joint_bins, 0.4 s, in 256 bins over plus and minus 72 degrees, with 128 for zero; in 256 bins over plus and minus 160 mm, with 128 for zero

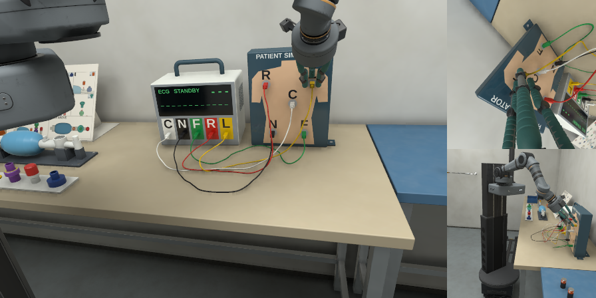R joints 45 -44 62 82 -82 -37 154, 759 29 222, 51 51 -69, -48 -49 -72, 26. Torso joints 909. Base. Camera 128 -581 432, 43 79 -43, 86 -51 -8

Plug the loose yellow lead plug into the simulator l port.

135 129 109 146 121 121 133 132 128 128 128 128
